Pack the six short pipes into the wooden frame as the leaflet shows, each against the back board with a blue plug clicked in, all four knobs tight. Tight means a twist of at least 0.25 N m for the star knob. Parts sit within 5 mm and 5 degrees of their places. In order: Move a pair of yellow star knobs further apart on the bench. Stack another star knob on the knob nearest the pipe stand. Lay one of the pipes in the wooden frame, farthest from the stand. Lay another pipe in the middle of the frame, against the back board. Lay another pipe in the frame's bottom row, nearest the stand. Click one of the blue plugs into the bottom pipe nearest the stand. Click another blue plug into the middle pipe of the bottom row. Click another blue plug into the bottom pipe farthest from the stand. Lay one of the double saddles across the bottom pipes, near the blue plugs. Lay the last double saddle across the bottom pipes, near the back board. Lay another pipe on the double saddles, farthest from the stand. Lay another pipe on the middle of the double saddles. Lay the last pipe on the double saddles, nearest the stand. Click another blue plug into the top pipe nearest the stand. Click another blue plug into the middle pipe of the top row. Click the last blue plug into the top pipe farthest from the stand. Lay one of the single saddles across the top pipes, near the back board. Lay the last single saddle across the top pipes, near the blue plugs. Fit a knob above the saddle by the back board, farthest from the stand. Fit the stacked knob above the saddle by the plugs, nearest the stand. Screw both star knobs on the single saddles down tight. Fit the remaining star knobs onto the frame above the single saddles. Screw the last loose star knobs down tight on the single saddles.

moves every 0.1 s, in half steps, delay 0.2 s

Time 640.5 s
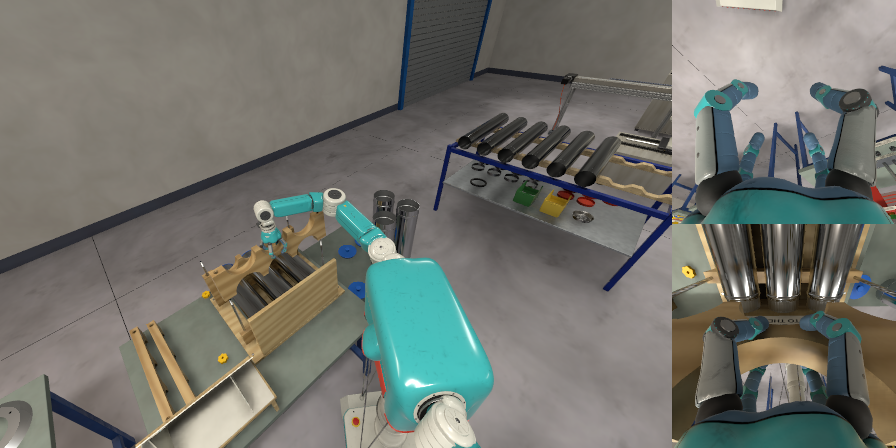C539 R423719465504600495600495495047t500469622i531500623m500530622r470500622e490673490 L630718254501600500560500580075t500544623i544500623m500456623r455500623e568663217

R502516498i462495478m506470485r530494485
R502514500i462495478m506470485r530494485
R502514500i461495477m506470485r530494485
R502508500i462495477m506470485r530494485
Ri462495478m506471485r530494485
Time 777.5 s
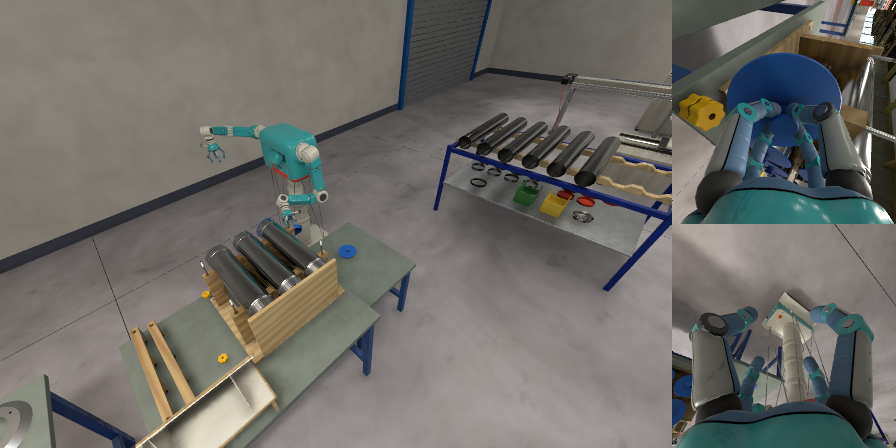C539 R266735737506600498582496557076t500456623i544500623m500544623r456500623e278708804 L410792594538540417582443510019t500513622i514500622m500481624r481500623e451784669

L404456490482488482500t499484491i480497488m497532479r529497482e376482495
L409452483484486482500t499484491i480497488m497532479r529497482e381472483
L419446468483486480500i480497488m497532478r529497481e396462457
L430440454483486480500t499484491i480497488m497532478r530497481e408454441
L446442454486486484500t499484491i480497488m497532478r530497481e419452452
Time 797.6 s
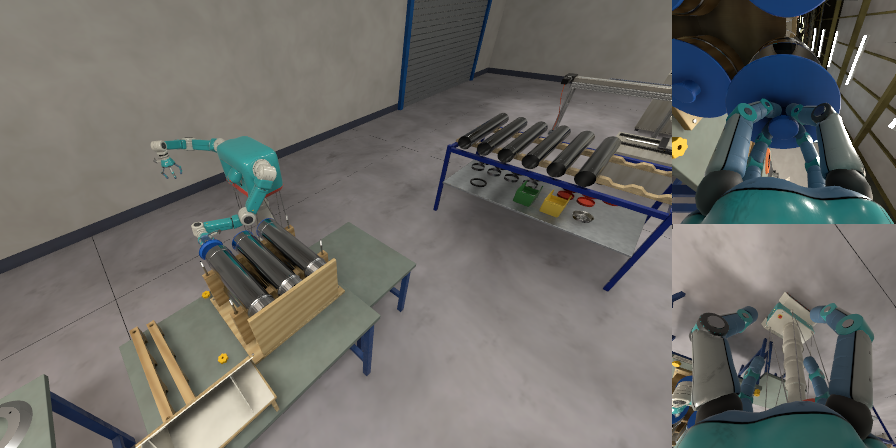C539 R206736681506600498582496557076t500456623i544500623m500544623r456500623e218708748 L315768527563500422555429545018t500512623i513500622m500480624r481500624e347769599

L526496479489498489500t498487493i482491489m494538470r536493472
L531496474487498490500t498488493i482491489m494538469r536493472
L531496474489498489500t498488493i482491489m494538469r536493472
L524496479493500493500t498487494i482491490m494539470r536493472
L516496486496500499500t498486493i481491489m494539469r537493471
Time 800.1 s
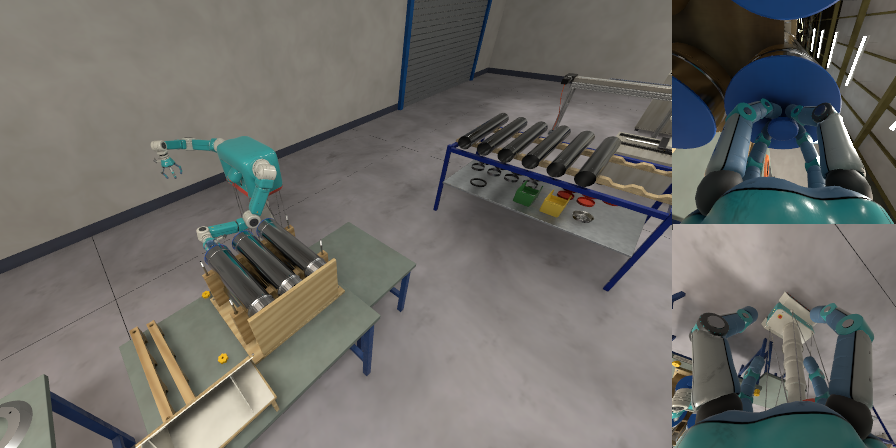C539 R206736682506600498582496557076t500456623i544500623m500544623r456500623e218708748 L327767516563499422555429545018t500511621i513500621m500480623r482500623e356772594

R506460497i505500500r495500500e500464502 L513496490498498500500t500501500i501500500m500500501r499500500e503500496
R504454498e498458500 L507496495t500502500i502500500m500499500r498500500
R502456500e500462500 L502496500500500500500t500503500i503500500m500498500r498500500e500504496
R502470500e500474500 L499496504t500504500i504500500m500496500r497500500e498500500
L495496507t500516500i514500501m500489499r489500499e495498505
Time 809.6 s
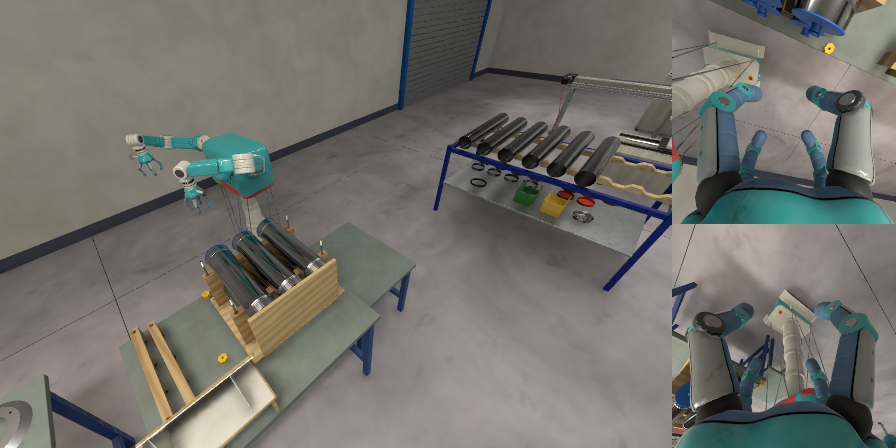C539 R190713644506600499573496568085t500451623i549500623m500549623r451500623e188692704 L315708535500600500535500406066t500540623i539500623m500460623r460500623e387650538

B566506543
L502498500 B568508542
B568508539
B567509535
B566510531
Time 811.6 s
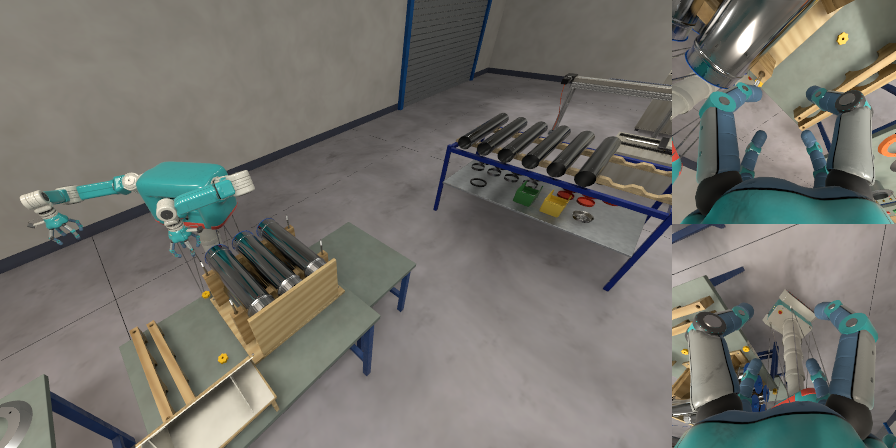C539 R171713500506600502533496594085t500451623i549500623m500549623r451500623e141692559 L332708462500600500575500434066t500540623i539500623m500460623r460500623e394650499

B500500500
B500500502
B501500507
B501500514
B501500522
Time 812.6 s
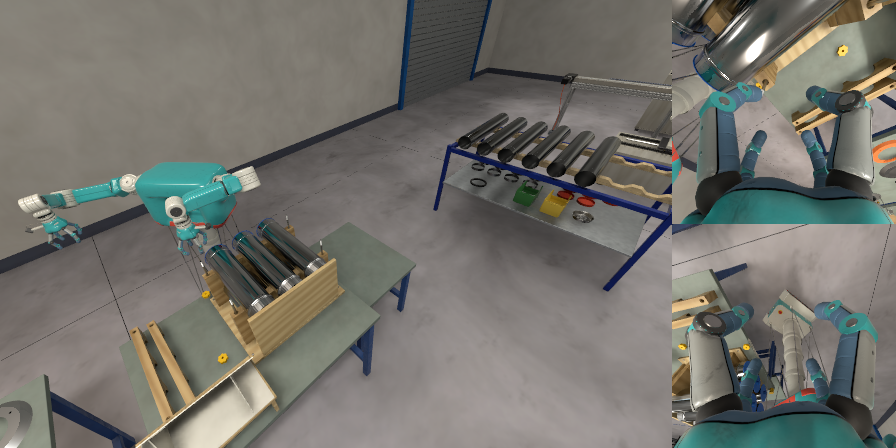C539 R179713488506600503522496597085t500451623i549500623m500549623r451500623e143692543 L343708467500600500582500442066t500540623i539500623m500460623r460500623e401650511

L502498502 B501506551
R502498500 B502508555
B501510558
B501511560
B501513565
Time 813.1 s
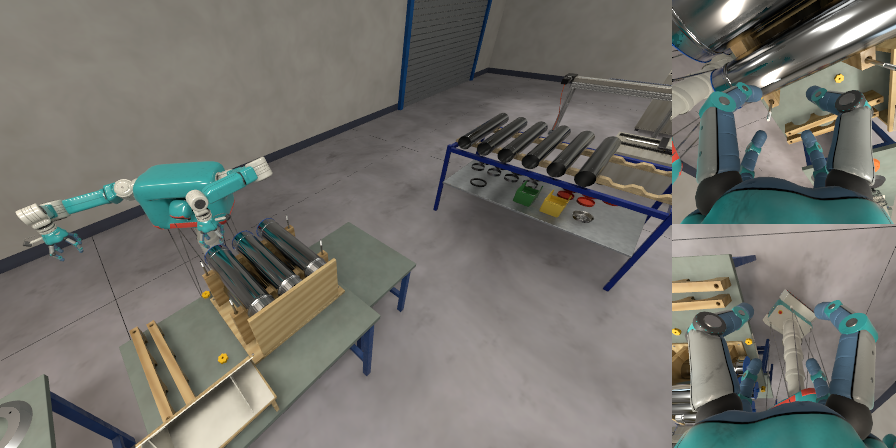C539 R195713469505600504504496600085t500451623i549500623m500549623r451500623e151692513 L361708479500600500591500458066t500540623i539500623m500460623r460500623e410650535

B501515566
B501518569
B500519571
R502498502 L500498502 B500522571
L500498502 B500524575
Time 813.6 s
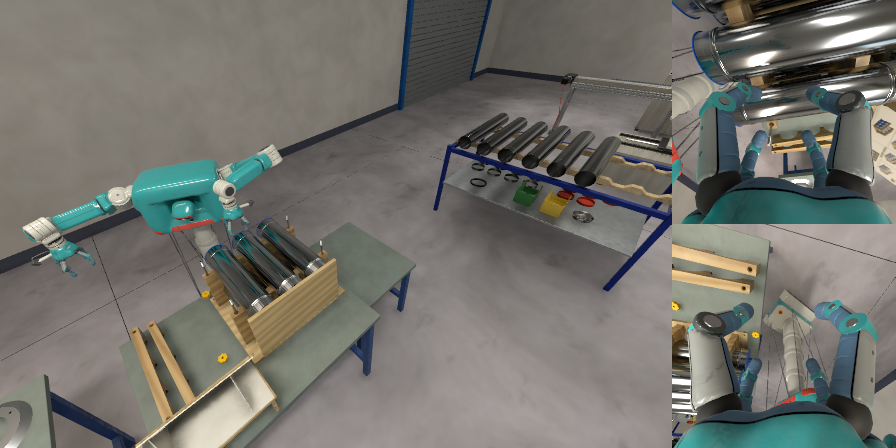C539 R229713444504600505474496597085t500451623i549500623m500549623r451500623e172692476 L384708503500600500599500487066t500540623i539500623m500460623r460500623e415650568

B500527575
B499530572
B499532570
B499536569
B499539566
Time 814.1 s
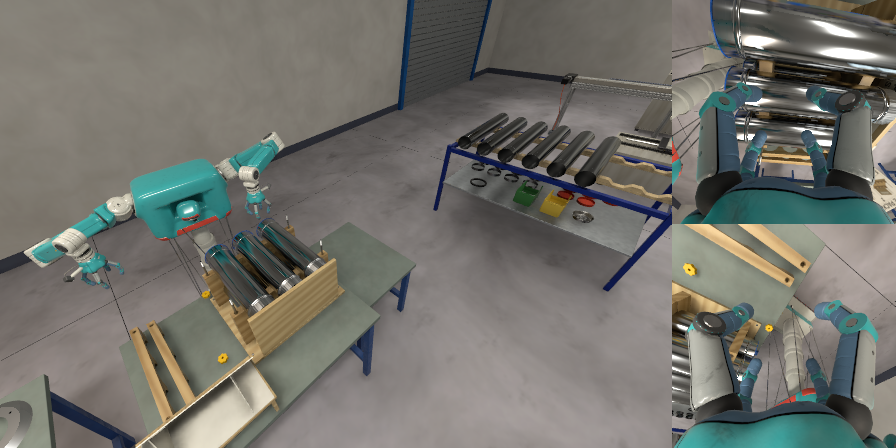C539 R272713429502600506445496583085t500451623i549500623m500549623r451500623e208692441 L400708535500600500598500519066t500540623i539500623m500460623r460500623e408650607

B499542562
B500544563
B501547565
B502550563
B504552564
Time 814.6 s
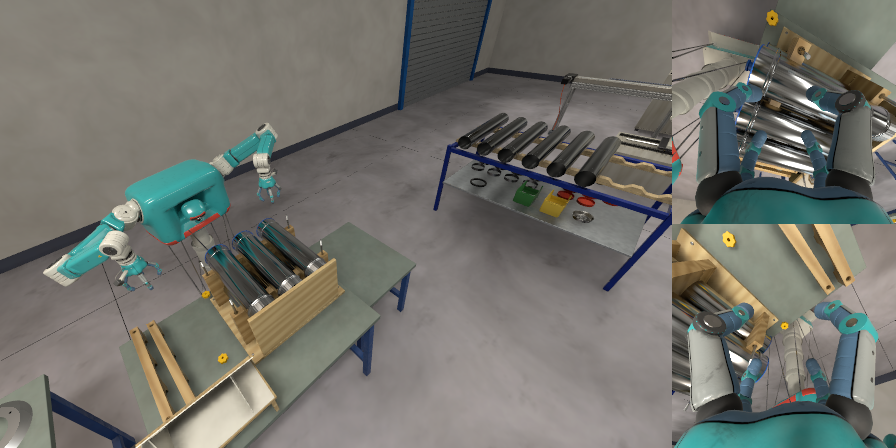C539 R313713429500600506423496563085t500451623i549500623m500549623r451500623e248692421 L405708567500600500588500547066t500540623i539500623m500460623r460500623e391650638

R498498500 B507554570
B509556557
B508557547
B508558540
R494496499 B507561531
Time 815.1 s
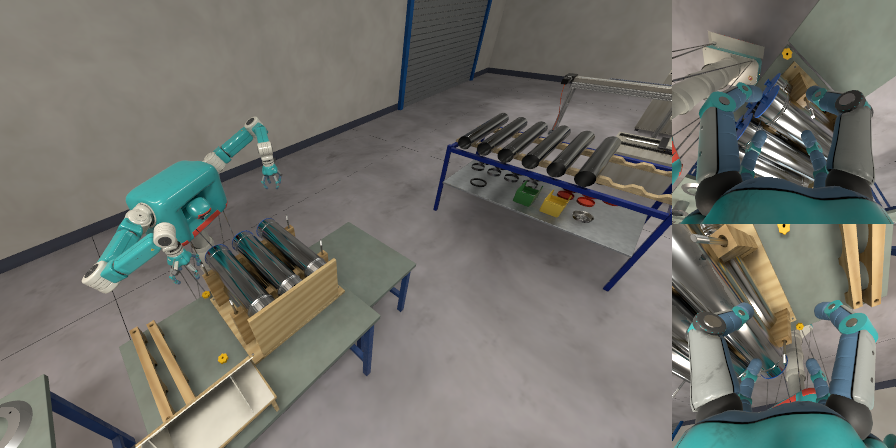C539 R353713440498600506408496539085t500451623i549500623m500549623r451500623e292692414 L402708598500600500571500570066t500540623i539500623m500460623r460500623e368650662

R498498500 B506562527
L502498502 B506564525
B505565520
B504566513
B504568508
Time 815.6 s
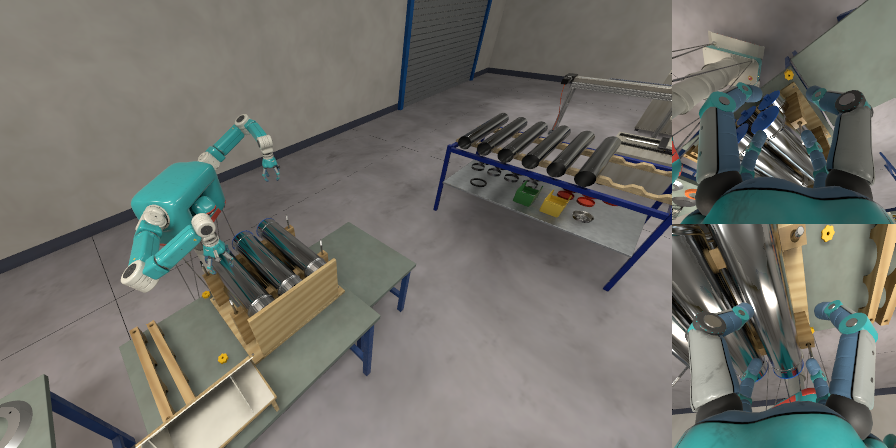C539 R375713450497600506403496523085t500451623i549500623m500549623r451500623e322692415 L397708615500600500559500581066t500540623i539500623m500460623r460500623e352650673

B503569502
B502570496
B501570496
hold
R496496500
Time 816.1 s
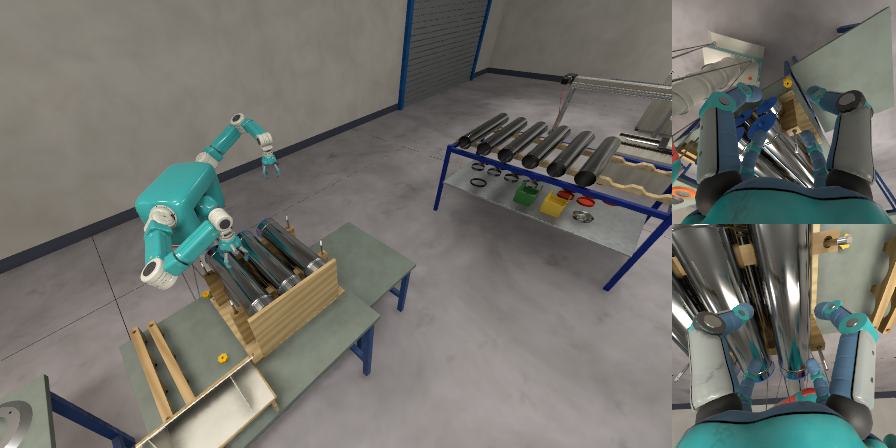C539 R384713455497600506402496517085t500451623i550500623m500549623r451500623e330692416 L396708620500600500554500584066t500540623i539500623m500460623r460500623e349650675

hold
hold
hold
hold
R472502489500510500500e460476483 Le500500500 B500500500
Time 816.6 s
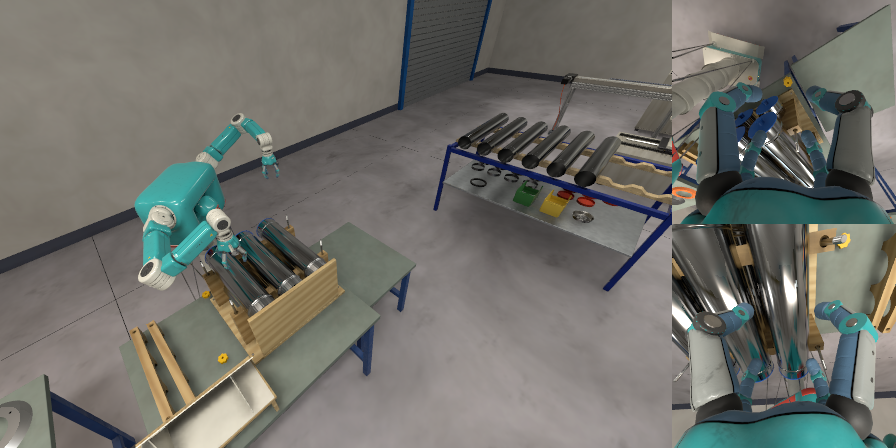C539 R382713454497600506402496518085t500451623i550500623m500549623r451500623e329692416 L396708619500600500554500584066t500540623i539500623m500460623r460500623e349650675

R443508479500520500500e426468471
R424512471500524500500
R419510468500528500500
R437508476500522500500
R462504487500514500500 L500498502
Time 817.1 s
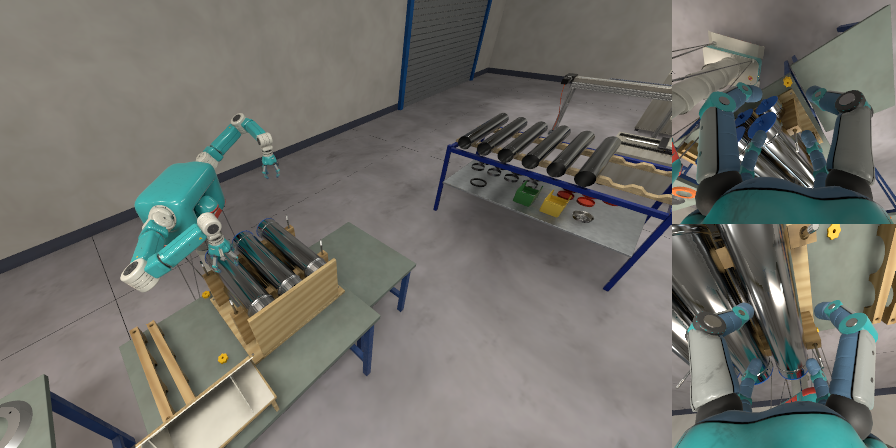C539 R367716448499600506407496536085t500451623i550500623m500549623r451500623e308682410 L396708619500600500554500584066t500540623i539500623m500460623r460500623e349650675

R477502491500508500500e460464505
R477502491500508500500e468482504
R477502493500508502500e478502499
R477502493500506502500e487534492
R477502491500508500500e486556488
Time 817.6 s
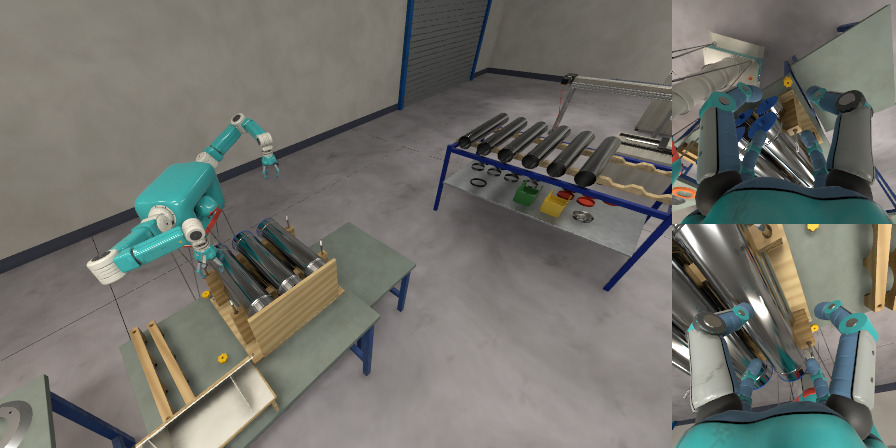C539 R360717445499600506411497545085t500451623i550500623m500549623r451500623e296674410 L396708620500600500554500584066t500540623i539500623m500460623r460500623e349650675

R476504489500508500500e485554490
R466504486500512500500e479558493
R437508478500522500500e455580496
R413514466500530500500e432598502
R404516459500534500500e415578513
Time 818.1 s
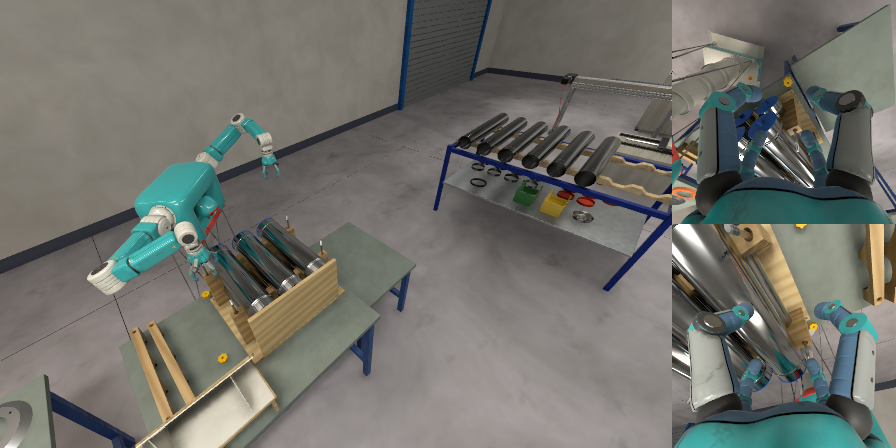C539 R350719441500600507417496556085t500451623i550500623m500549623r451500623e289692408 L396708620500600500554500584066t500540623i539500623m500460623r460500623e349650675

R409514463498534500500e402542518
R422510471498528502500e410512521 L498498500
R443506479500520502500e430504519
R472504489e465500510
hold
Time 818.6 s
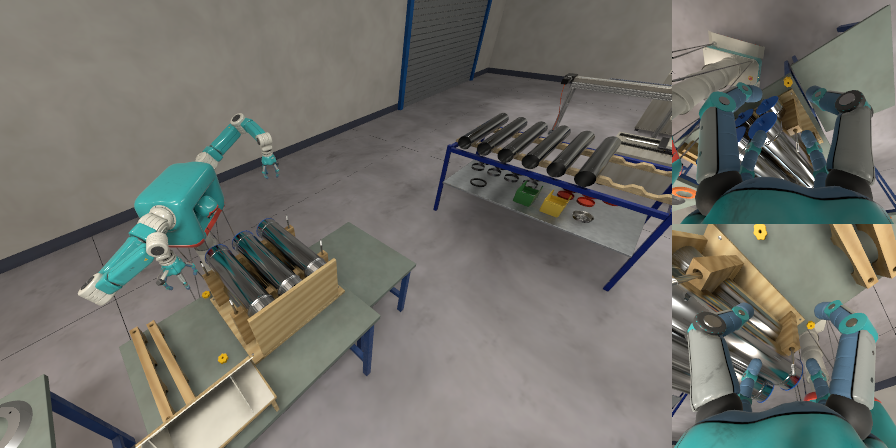C539 R329723432502600506435496576085t500451623i550500623m500549623r451500623e265704412 L396708620500600500554500584066t500540623i539500623m500460623r460500623e349650675

hold
hold
hold
hold
R500498498500502500500
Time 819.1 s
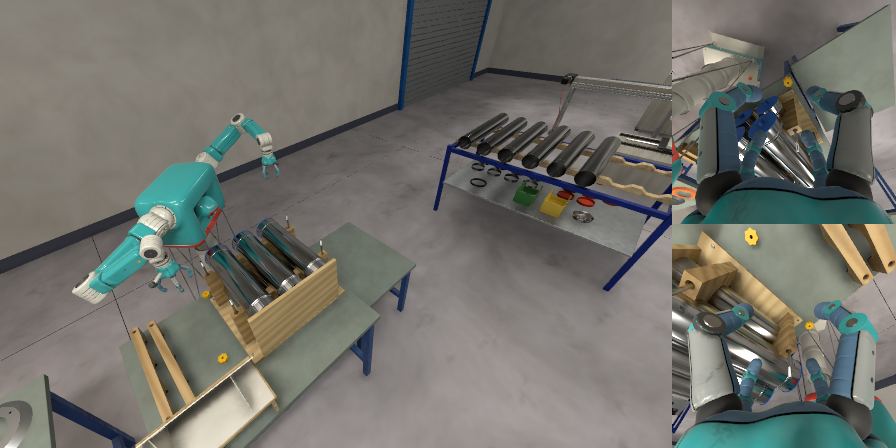C539 R327723432502600506436496577085t500451623i550500623m500549623r451500623e264704412 L396708620500600500554500584066t500540623i539500623m500460623r460500623e349650675

R501500496500508500500
R501504494502516500500
R503506490504526500500
R504510483504536498500
R503514479506546497500
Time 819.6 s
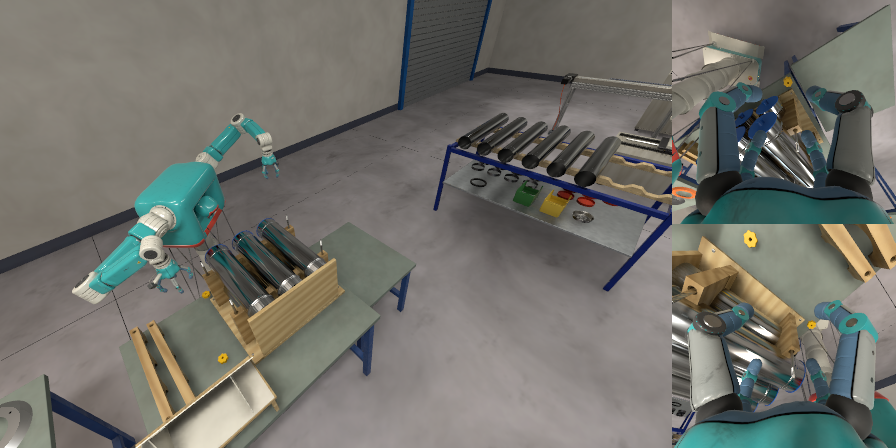C539 R328724430502600508446495584085t500451623i550500623m500549623r451500623e264704413 L396708620500600500554500584066t500540623i539500623m500460623r460500623e349650675

R503516475506554499500
R504520469506562499500
R504526465508568499500
R499530462510576501500
R497534456510582503500
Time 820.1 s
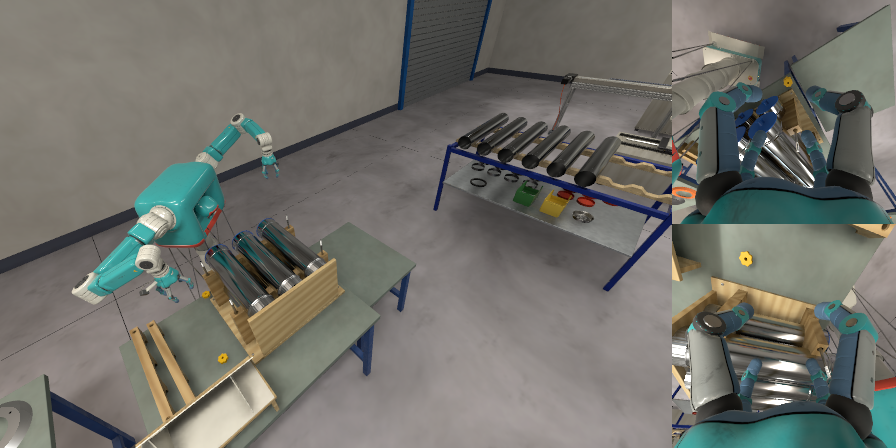C539 R329730422508599511497489599085t500451623i550500623m500549623r451500623e259708415 L396708620500600500554500584066t500540623i539500623m500460623r460500623e349650675

R492540453511588505500
R488544449511592505500
R481548448511596505500
R473552447511598507500
R467554448509598509500
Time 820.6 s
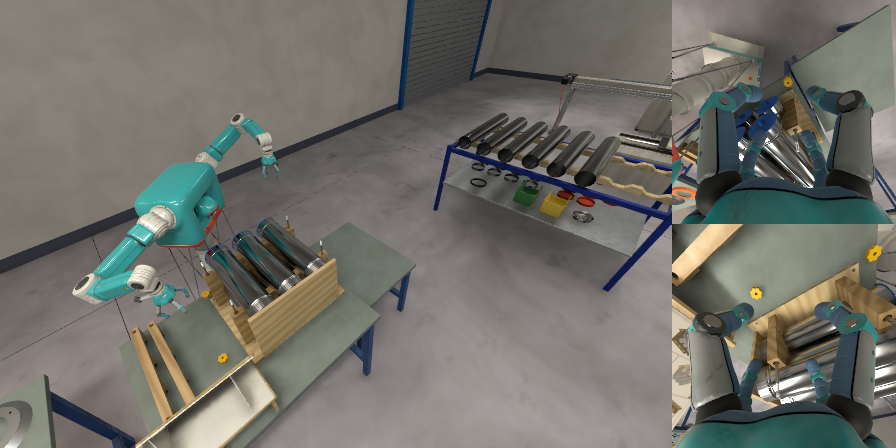C539 R327741410514598513567481572085t500451623i550500623m500549623r451500623e253714420 L396708620500600500554500584066t500540623i539500623m500460623r460500623e349650675

R463558448509600509500e475520523
R457560449509600511500e475516523
R450562452509596511500e477516523
R444562459507594511500e475518525
R441560463505592511500e475518527
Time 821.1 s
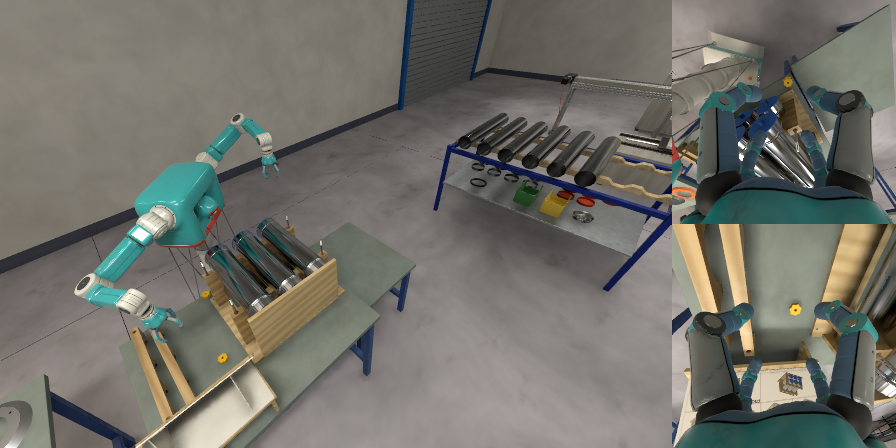C539 R317758396515599509598487485085t500451623i550500623m500549623r451500623e246720426 L396708620500600500554500584066t500540623i539500623m500460623r460500623e349649675

R438558467503586512500e477514525
R436556472501580510500e477512525
R438552475501574510500e481512523
R439546481501568510500e482510520
R444540487499560508500e484510520
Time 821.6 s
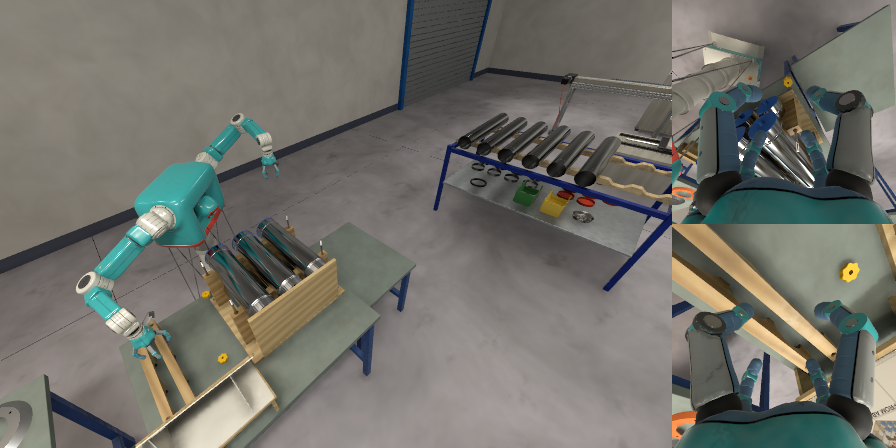C539 R298776386508600503550499413085t500451623i550500623m500549623r451500623e240724433 L396708620500600500554500584066t500540623i539500623m500460623r460500623e349650675

R450536490499552508500e486506518
R455530494499544508500e490506515
R463524497499536506500e492506513
R471518497499528504500e493504509
R480510498500518502500
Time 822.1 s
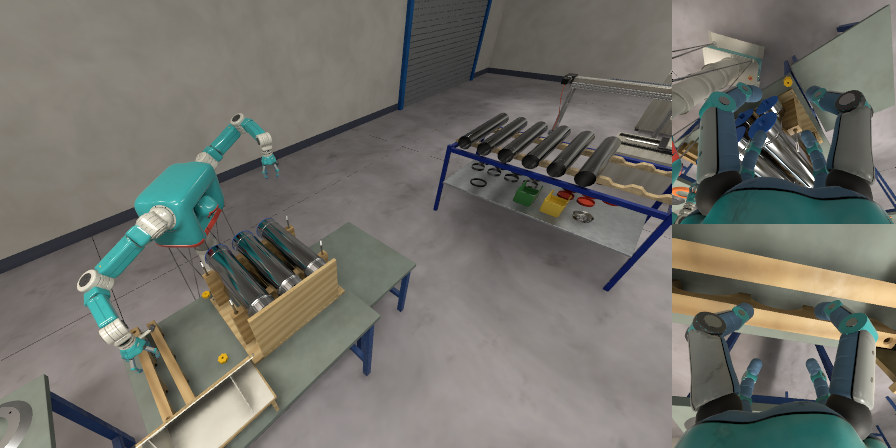C539 R286786383502600500507500400085t500451623i550500623m500549623r451500623e237726437 L396708619500600500554500584066t500540623i539500623m500460623r460500623e349650675

R490504499500508502500
hold
hold
hold
hold
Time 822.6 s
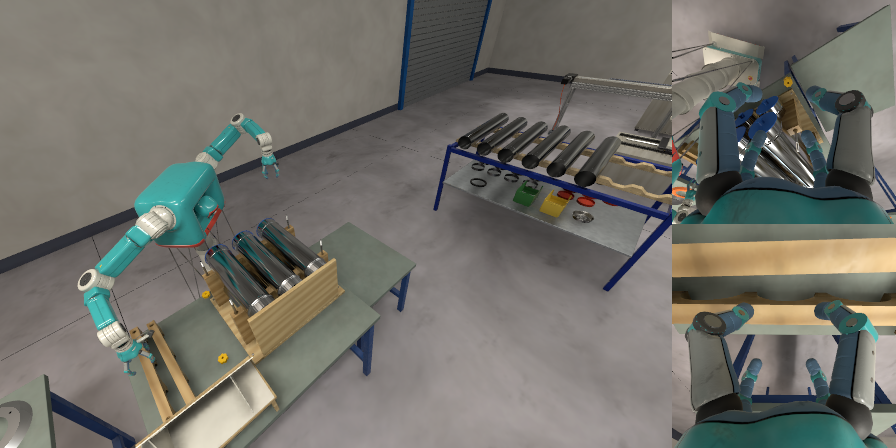C539 R282788383500600500495500400085t500451623i550500623m500549623r451500623e236726438 L396708620500600500554500584066t500540623i539500623m500460623r460500623e349650675

hold
R502498500
hold
hold
R500524498500502498500t500502500i498500500m500498500r502500500
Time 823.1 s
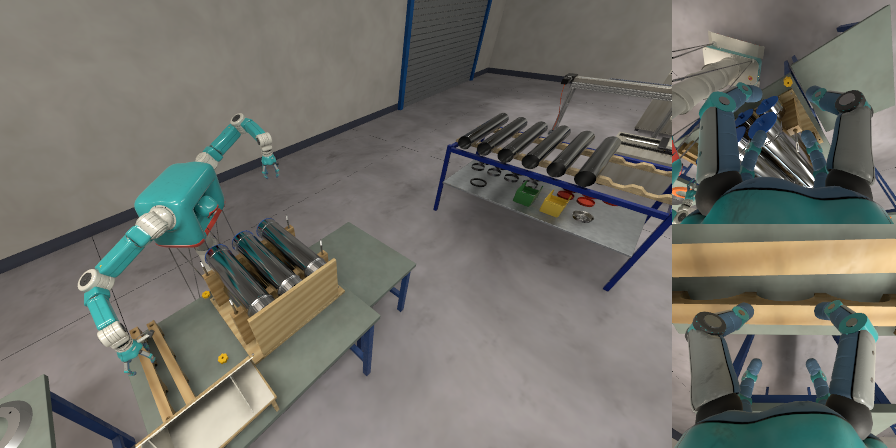C539 R282788383500600500496500400085t500451623i550500623m500549623r451500623e236726438 L396708620500600500554500584066t500540623i539500623m500460623r460500623e349650675

R499552494t500504500i495500500m500495500r505500500
R497572494500502500500t500513499i482500498m500481498r519500498
R497580494t500503500i495500500m500495500r505500500
R500574498t500499500i502500500m500502500r498500500
R500558500t500495501m500508501
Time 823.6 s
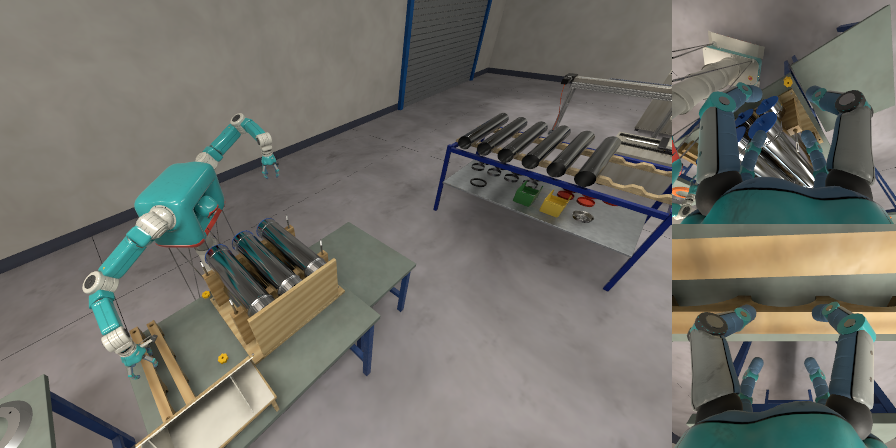C539 R282801382500600500494500400067t500458622i540500623m500539622r460500622e241733439 L396708619500600500554500584066t500540623i539500623m500460623r460500623e349650675

R498532500
R498510500
hold
hold
Rt500508500i491500500m500491500r509500500
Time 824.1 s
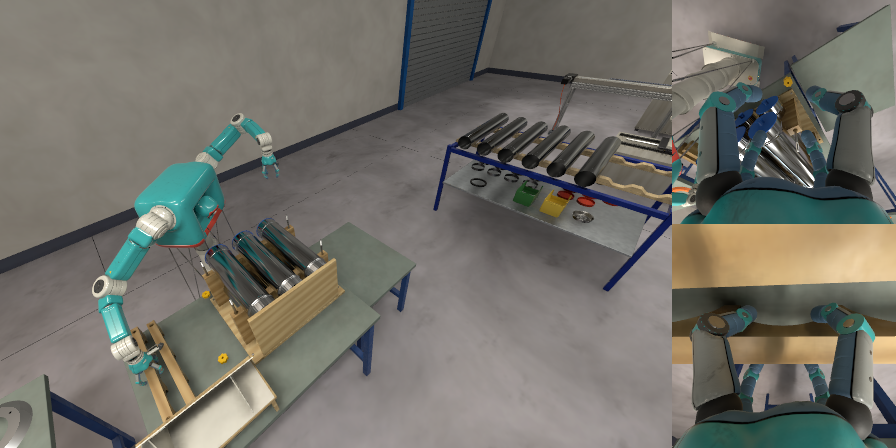C539 R282812382500600500494500400078t500454623i545500623m500545623r455500623e244737439 L396708620500600500554500584066t500540623i539500623m500460623r460500623e349650675

Rt500512500i488500500m500488500r512500500
Rt500512500i488500500m500488500r512500500
Rt500512500i488500500m500488500r512500500
Rt500507500i494500500m500494500r506500500
Rt500508497i489500497m500489497r511500497
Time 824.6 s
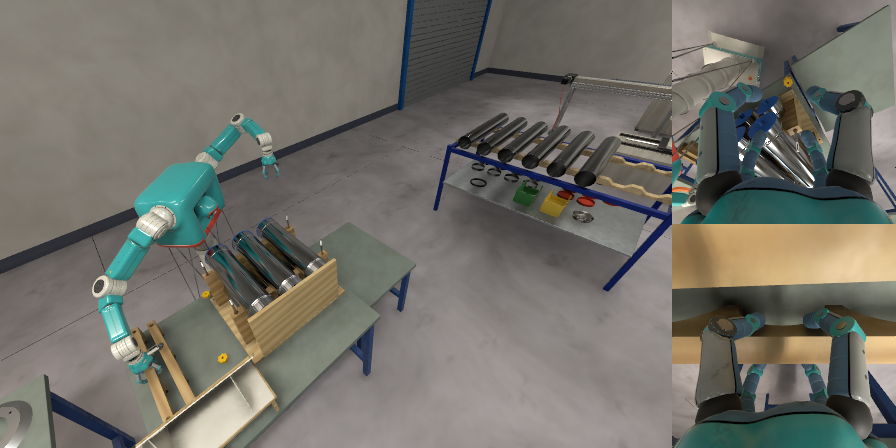C539 R282812382500600500494500400053t500467624i533500623m500534623r466500623e244737439 L396708620500600500554500584066t500540623i539500623m500460623r460500623e349650675

Rt500517492i475500489m500474489r525500489
Rt500526486i464500480m500463479r537500479
Rt500525488m500464480r536500481
Ri466500482m500465481r535500482
hold
hold
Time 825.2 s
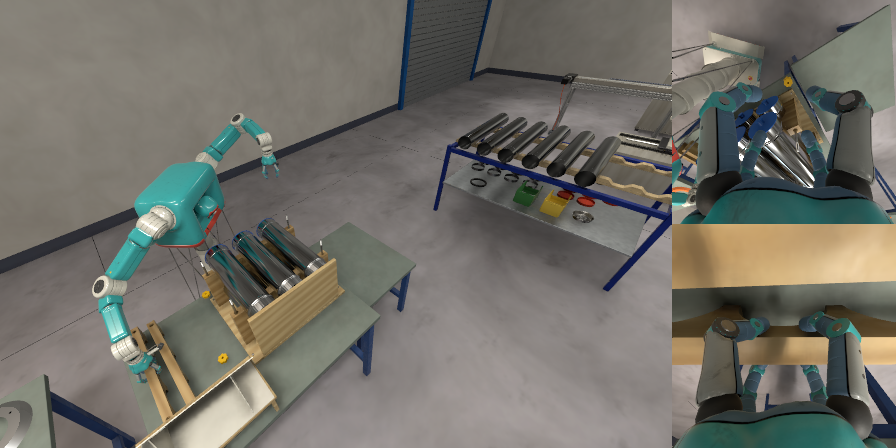C539 R282812382500600500494500400047t500470622i530500622m500531622r469500622e244737439 L396708619500600500554500584066t500540623i539500623m500460623r460500623e349650675

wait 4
R500494500
hold
hold
R500488500 L500492500e504506503
R500476500e500482502 L500480502e511510509
R500460500e500470504 L500464502e514506512
R500448500e498460502 L500454502e513500510
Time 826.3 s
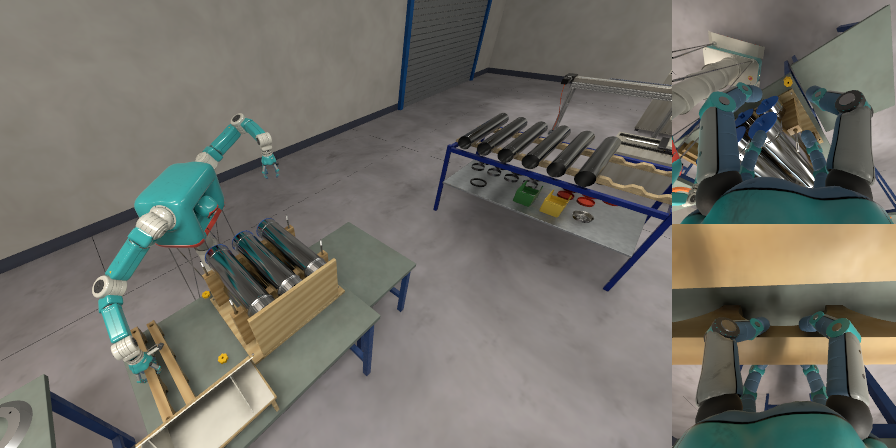C539 R282811382500600500494500400047t500470622i530500622m500531622r469500622e244735439 L396706619500600500554500584066t500540623i539500623m500460623r460500623e350651676

R498446500e496460502 L500454502e513498508
R498454500e499464504 L498460500e513498506
R500470502e502472504 L498472500e513502506
Le511514505
R500496500
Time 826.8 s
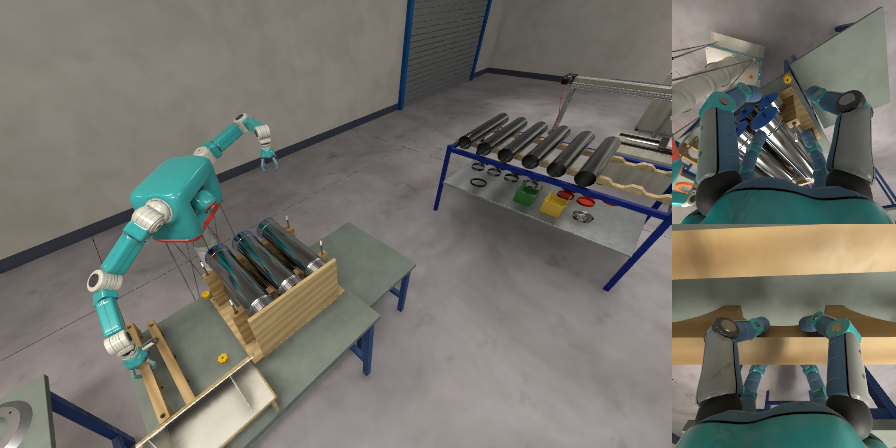C539 R282799382500600500494500400047t500470622i530500622m500531622r469500622e244725440 L396695619500600500554500584066t500540623i539500623m500460623r460500623e354650678

hold
L500496502
hold
R503484506
R516462516500496500500
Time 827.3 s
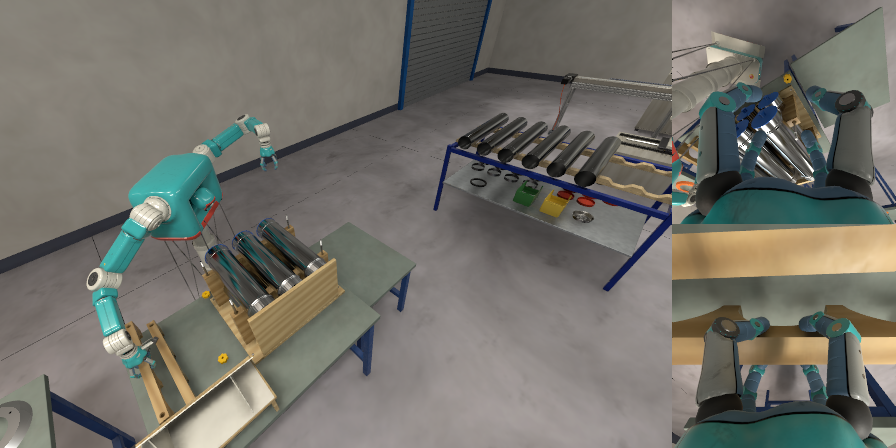C539 R282799382500600500494500400047t500470622i530500622m500531622r469500622e244725440 L396695619500600500554500584066t500540623i539500623m500460623r460500623e355652678

R530440527500492500500
R539422536500490498500
R541414541502490498500
R544414545502488500500
R546416547500488500500
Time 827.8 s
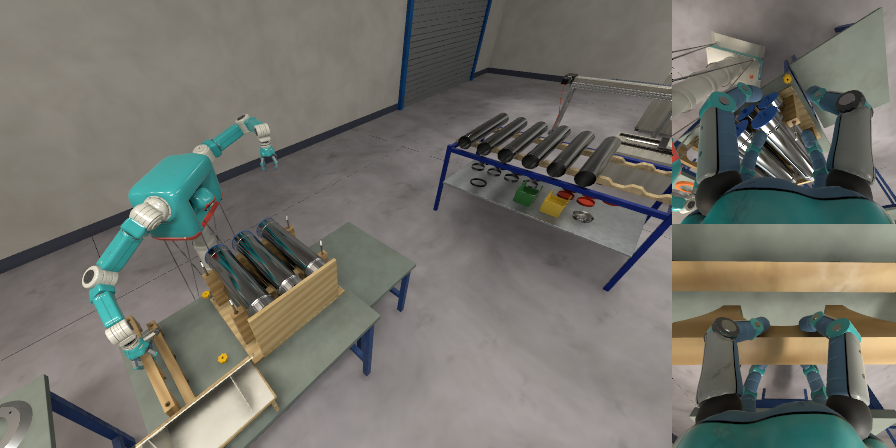C539 R290783389501600500501500400047t500470622i530500622m500531622r469500622e239720440 L396695620500600500554500584066t500540623i539500623m500460623r460500623e355652678

R546416547500490500500
R548416548500488500500
R548420548500488502500
R550422548500488500500e518474466
R553424550500488500500e521460457
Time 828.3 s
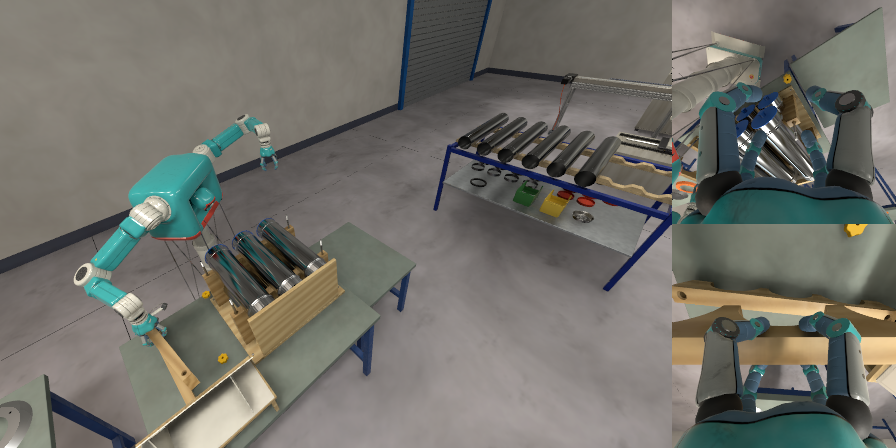C539 R302763401501600500512500401047t500470622i530500622m500531622r469500622e240715436 L396695620500600500554500584066t500540623i539500623m500460623r460500623e355652678

R555424550498490502500e528448448
R557426549498490502500m499465481e537438443
R560428549500488502500m499465481e554460447
R564430546498488500500m499465481e571482453
R570432544496490500500m499465481
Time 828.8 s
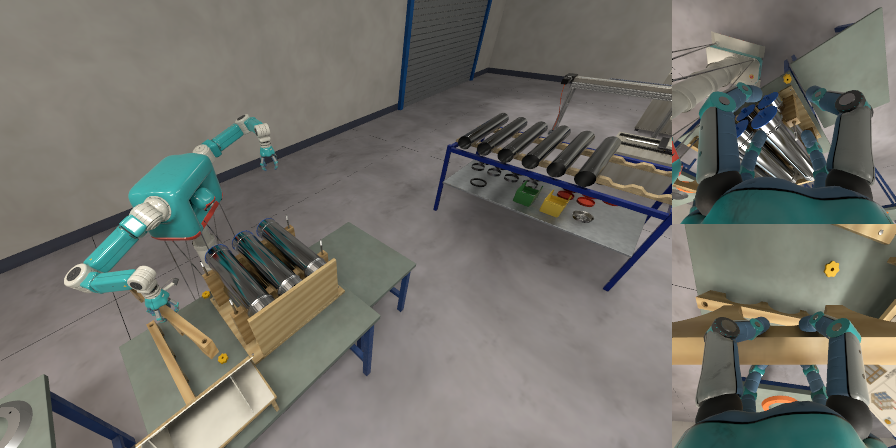C539 R318743415499600499522499402047t500470622i530500622m500531622r469500622e250702422 L396695620500600500554500584066t500540623i539500623m500460623r460500623e355652678

R571436539498490502500m499465481
R575438537498490502500m499465481
R579440535498490500500m499465481
R581444534498490500500m499465481
R583450538498488500500m499465481 L498498500
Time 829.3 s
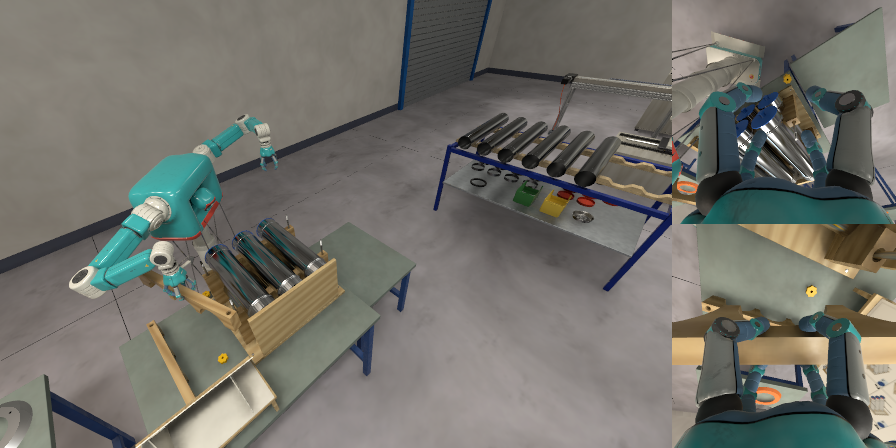C539 R340725427498600496533497406047t500470622i530500622m500531622r469500622e275690410 L396695619500600500554500584066t500540623i539500623m500460623r460500623e355652678

R575456535500490498500m498465481
R549468524502492498500m498465481
R528480517502494498500m498465481
R522484513502494498500m498465481
R524484513502494498500m498465481e521454509
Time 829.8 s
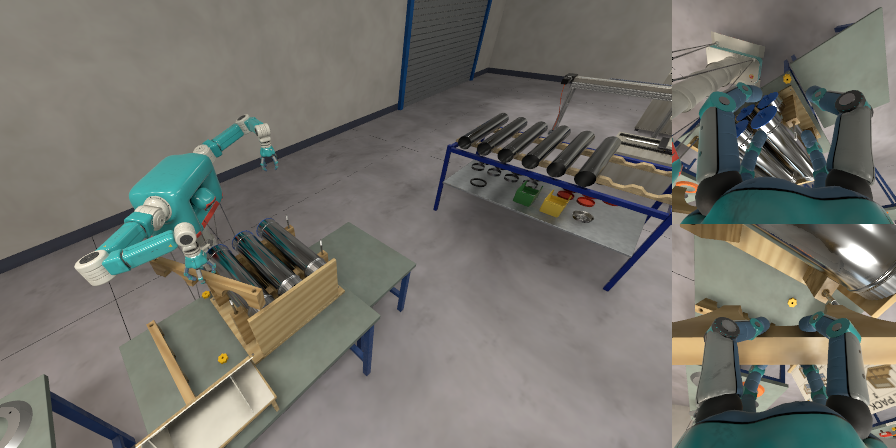C539 R357716434498600495540496409047t500470622i530500622m500531622r469500622e292668409 L396695620500600500554500584066t500540623i539500623m500460623r460500623e355652678

R524482513502494500500t500523489m498465481e523462509
R524482511504496500500m498465481e523488503
R534476516504490498500m498465481e541540493
R554470528504480498500m498465481e578580492
R569464534504472498500m498465481e595566504
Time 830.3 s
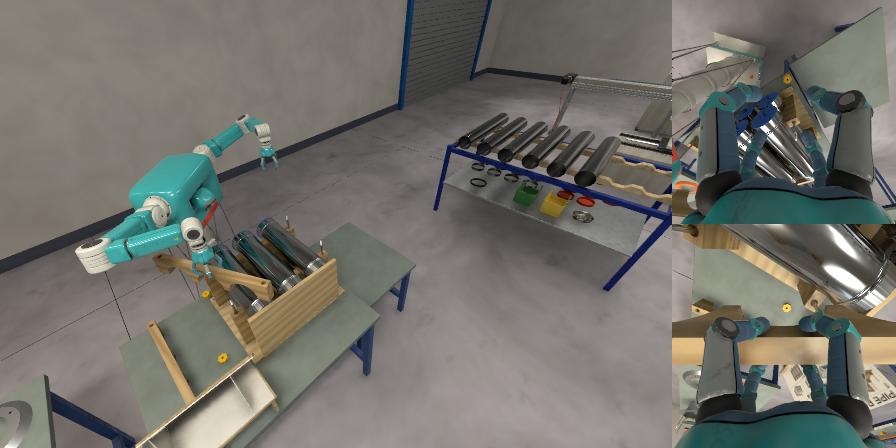C539 R364713438498600497545498411047t500470622i530500622m500531622r469500622e300664410 L396695620500600500554500584066t500540623i539500623m500460623r460500623e355652678

R573464537504468498500m498465481r535501481e591538515
R569466538503464496500m498465481
R563470535503464496500m498465481
R560472531501464496500m498465481
R560474531501464496500m498465481
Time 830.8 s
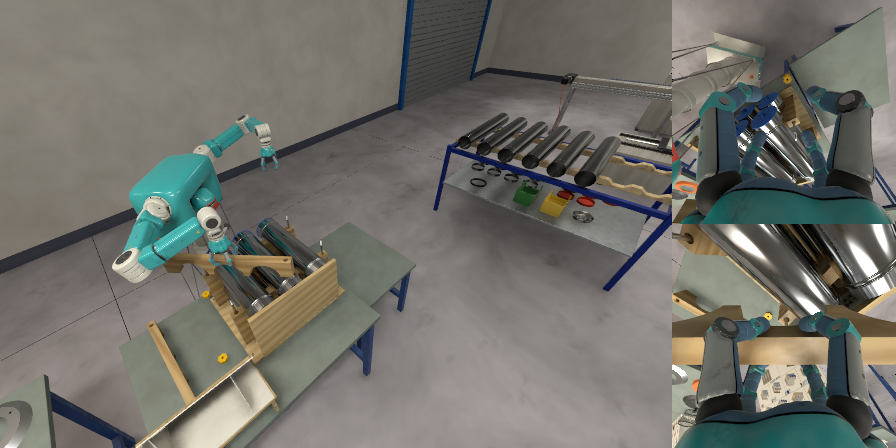C539 R382705448501600501569500428047t500470622i530500622m500531622r469500622e324676414 L396695620500600500554500584066t500540623i539500623m500460623r460500623e355652678

R562474533501466496500m498465481
R562472533500466496500i467501482m498465481
R562470531500464496500i467501482m498465481r535501481
R562470531500464496500i467501482m498465481r535501481
R562478533500464498500i467501482m498465481e552476546 Le500498500
